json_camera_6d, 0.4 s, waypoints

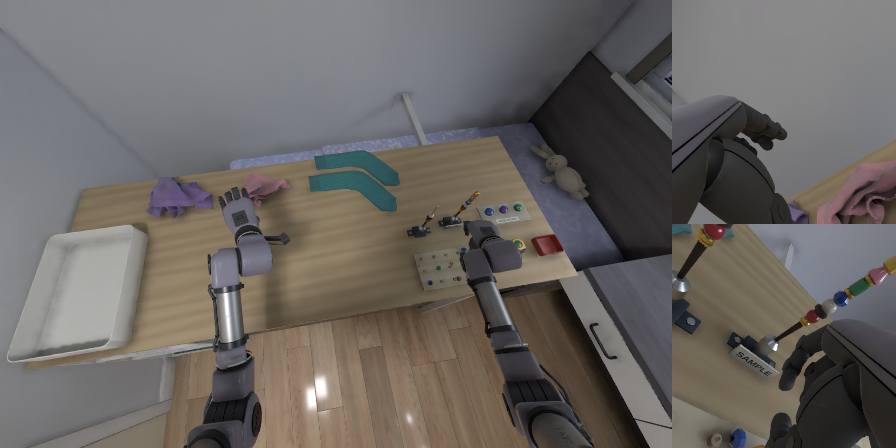R 456 53 858, 22 34 91, 3 -94 35, 10, tips 16 28 107, 22 64 109, 5 43 73, -11 40 65, -27 37 59. L -262 -41 745, -30 -9 95, 31 93 18, 96, tips 15 12 123, 26 -105 124, 5 -106 125, -16 -106 122, -40 -102 103. Base. Camera 1673, 0 -43 -90
{"right": {"position": [0.456, 0.053, 0.858], "rotation": [-0.974, 0.052, 0.220, 0.029, -0.938, 0.347], "gripper": 0.010, "thumb": [0.016, 0.028, 0.107], "index": [0.022, 0.064, 0.109], "middle": [0.005, 0.043, 0.073], "ring": [-0.011, 0.040, 0.065], "little": [-0.027, 0.037, 0.059]}, "left": {"position": [-0.262, -0.041, 0.745], "rotation": [0.902, -0.349, 0.253, 0.309, 0.933, 0.184], "gripper": 0.096, "thumb": [0.015, 0.012, 0.123], "index": [0.026, -0.105, 0.124], "middle": [0.005, -0.106, 0.125], "ring": [-0.016, -0.106, 0.122], "little": [-0.040, -0.102, 0.103]}, "base": [0.000, 0.000, 0.000]}

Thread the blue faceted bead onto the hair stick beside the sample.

{"right": {"position": [0.477, 0.070, 0.883], "rotation": [-0.892, 0.351, 0.286, -0.268, -0.918, 0.291], "gripper": 0.014, "thumb": [0.015, 0.026, 0.108], "index": [0.022, 0.067, 0.110], "middle": [0.005, 0.043, 0.074], "ring": [-0.012, 0.040, 0.066], "little": [-0.027, 0.037, 0.059]}, "left": {"position": [-0.262, -0.041, 0.745], "rotation": [0.902, -0.349, 0.254, 0.309, 0.933, 0.184], "gripper": 0.096, "thumb": [0.015, 0.012, 0.123], "index": [0.026, -0.105, 0.124], "middle": [0.005, -0.106, 0.125], "ring": [-0.016, -0.106, 0.122], "little": [-0.040, -0.102, 0.103]}, "base": [0.000, 0.000, -0.001]}
